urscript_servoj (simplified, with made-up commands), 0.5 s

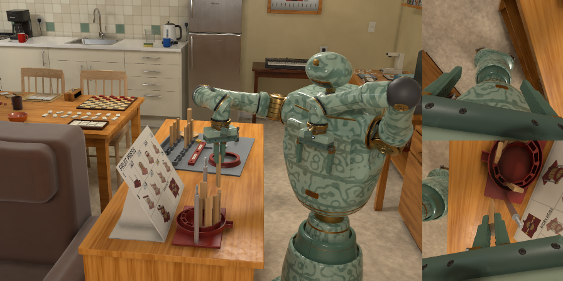R joints 113 45 -86 108 -122 123 -44, 478 -198 215, 0 -1 -100, 91 -41 1, 9. L joints 147 24 -105 136 148 -79 121, 288 73 226, 0 0 -100, 0 -100 0, 110. Torso joints 249. Base. Camera 1534 828 832, -66 -67 -35, -72 70 2
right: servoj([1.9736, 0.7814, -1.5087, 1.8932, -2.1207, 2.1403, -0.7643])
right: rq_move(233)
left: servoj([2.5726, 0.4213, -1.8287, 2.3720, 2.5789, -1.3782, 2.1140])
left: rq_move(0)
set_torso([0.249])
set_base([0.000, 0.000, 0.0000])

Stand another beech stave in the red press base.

right: servoj([1.8740, 0.5447, -1.5412, 1.6331, -2.1630, 2.0109, -0.7829])
right: rq_move(254)
left: servoj([2.5724, 0.4219, -1.8280, 2.3726, 2.5789, -1.3773, 2.1140])
set_base([0.000, 0.000, 0.0002])
